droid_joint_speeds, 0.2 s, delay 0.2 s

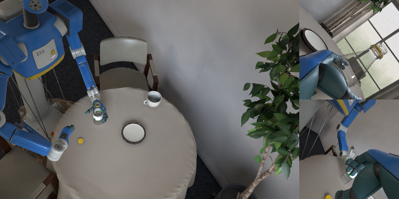R joints 43 58 -62 76 139 -77 -108, 472 -199 875, -16 39 -91, -35 84 42, 51, tips 15 14 124, 21 80 125, 4 80 125. L joints -6 17 -31 87 -13 23 122, 480 16 840, 27 -95 14, -96 -26 8, 96, tips 15 13 123, 21 -106 124, 4 -106 126. Torso joints 657. Base. Camera 1209 -778 2402, -27 56 -78, 81 58 13

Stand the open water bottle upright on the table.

[0.00, 0.00, 0.00, 0.00, 0.00, 0.00, 0.00, 0.47, 0.000, 0.000, 0.000, 0.000, 0.000, 0.000, 0.000, 0.000, 0.000, 0.00, 0.02, 0.00, 0.00, 0.01, 0.01, 0.01, 0.00, 0.000, 0.000, 0.000, 0.000, 0.000, 0.000, 0.000, 0.000, 0.000, 0.000, 0.000, 0.000, 0.00]
